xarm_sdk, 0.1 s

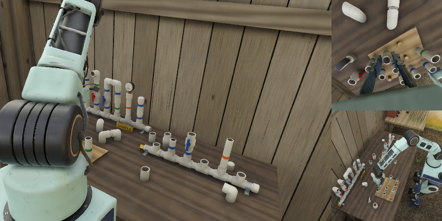R 447 375 98, -1 -1 -100, -25 -97 1, 35. Base. Camera -177 -302 564, 85 36 -37, 43 -89 12
arm.set_servo_cartesian([447.0, 374.5, 98.3, 179.3, 0.6, -14.3])
arm.set_gripper_position(215)
base.move(0.0, 0.0, 0.0)

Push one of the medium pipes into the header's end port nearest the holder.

arm.set_servo_cartesian([447.0, 374.5, 100.3, 179.4, 0.6, -14.4])
arm.set_gripper_position(84)
